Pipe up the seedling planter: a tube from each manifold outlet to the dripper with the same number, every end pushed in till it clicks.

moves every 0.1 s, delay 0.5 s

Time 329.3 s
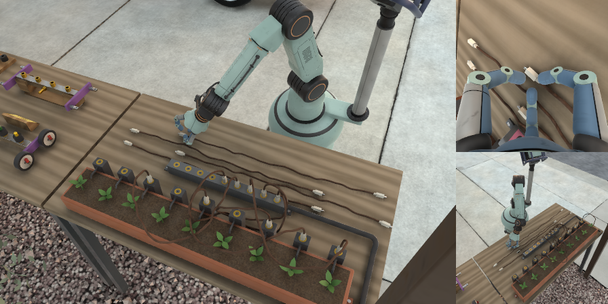C549 R451758493448582524575557466023t500480633i517509632m483509632e542649505

hold
Rt500505500i496498500m504498500
Rt500504500i495497500m505497500
Rt500504500i495497500m505497500
Rt500504500i495498500m505497500
Rt500505499i499500499m501500499
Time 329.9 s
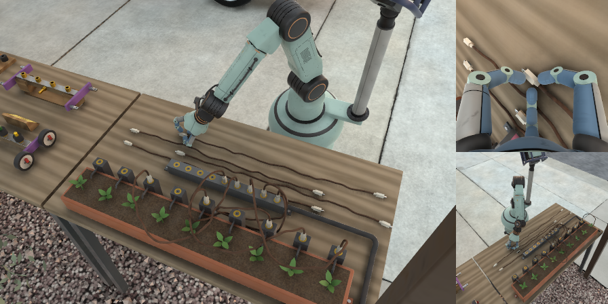C549 R450760493448582523575557467021t500481633i516509632m484509632e541650504

Rt500505500
Rt500505500i500501499m500501499
Rt500501500i499500499m501500499
R500500501t500501498i495498498m505498498
R499500504t500501498i495497497m506497497
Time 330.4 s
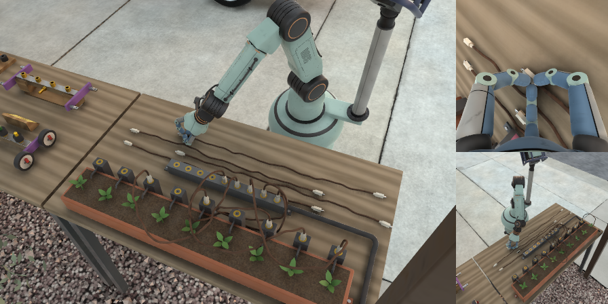C549 R450760493448582523575557467007t500489633i511505634m489505634e541650504

R498500507
R497500509t500501500i498499499m502499499
R497500508
R499500505
hold
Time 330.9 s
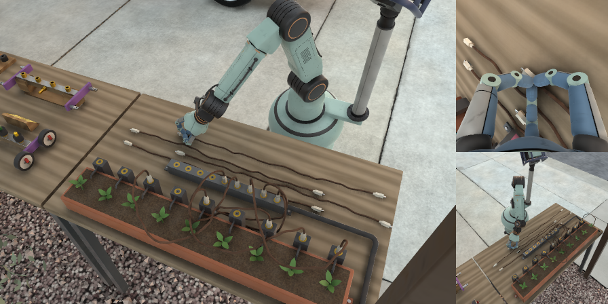C549 R450760493448582523575557467003t500494632i509505632m490505632e541650504

Rt500501499
hold
Rm502499499
R499501500t500498500i501500500m499500500
R499500499t500492501i505503501m495503501
